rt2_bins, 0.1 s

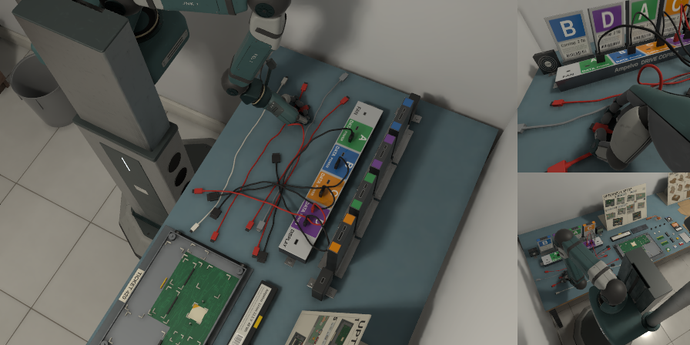R 212 -378 1, 68 -29 -68, -54 -82 -19, 3, tips 18 33 106, 19 58 107, 6 44 63. Base. Camera -596 -795 1431, 36 27 -89, 48 -87 -7

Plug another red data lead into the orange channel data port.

0 127 128 131 128 128 128 255 128 128 128 128 128 128 128 128 128 128 128 128
